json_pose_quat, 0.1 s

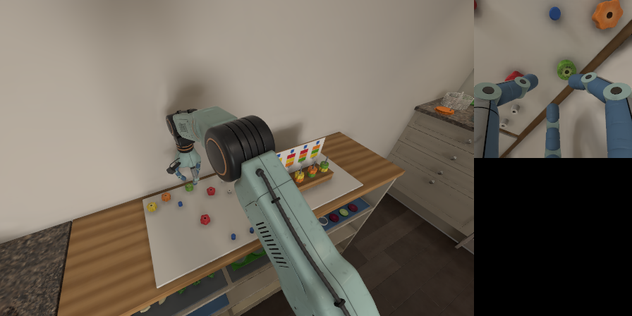R 639 77 90, 2 0 -100, 99 11 2, 43, tips 0 -30 147, 26 15 146, -26 15 147. Base. Head -27 39. Camera 46 172 661, 69 -35 -63, -45 -89 0
{"arm": {"position": [0.639, 0.077, 0.090], "rotation": [0.009, 0.666, 0.746, 0.007], "gripper": 0.043, "thumb": [0.000, -0.030, 0.147], "index": [0.026, 0.015, 0.146], "middle": [-0.026, 0.015, 0.147]}, "base": [0.000, 0.000, 0.000], "head": [-0.472, 0.688]}

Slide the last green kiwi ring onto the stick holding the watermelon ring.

{"arm": {"position": [0.656, 0.090, 0.072], "rotation": [0.008, 0.682, 0.731, 0.011], "gripper": 0.044}}
